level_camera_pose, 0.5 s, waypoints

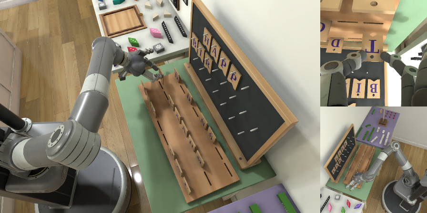R -78 726 644, 63 74 24, -35 0 94, 29, tips 0 -28 176, 30 114 166, 0 25 178, -30 116 164. Base. Camera 851, -7 85 53, 100 8 0
R481682411563574524465500594029t500500500i500500500m500500500r500500500 B500500500

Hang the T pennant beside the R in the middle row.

R495665401571566525466500594027t500502500i500505495m500499500r500501499 B500500499
